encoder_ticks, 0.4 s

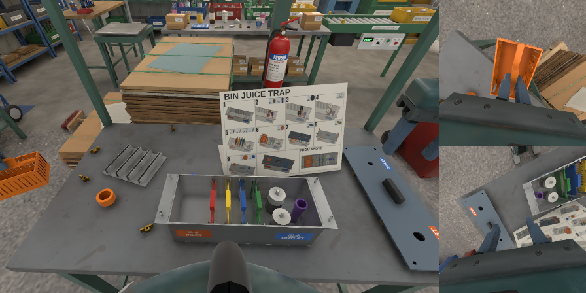R joints 104 72 -85 115 -78 105 -126, 381 -328 317, 0 0 -100, 17 99 0, 56. L joints 86 68 -96 52 -85 81 -76, 461 613 152, 0 0 -100, 86 51 0, 11. Torso joints 490. Base. Camera 112 3 572, 72 2 -69, 3 -100 0
3229,2866,1083,3357,1156,3240,619,56,3026,2824,954,2638,1083,2975,1186,11,490,0,0,2048

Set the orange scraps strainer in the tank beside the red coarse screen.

3229,2866,1083,3356,1156,3240,619,56,3075,2883,970,2840,1044,3026,1195,0,490,0,0,2048
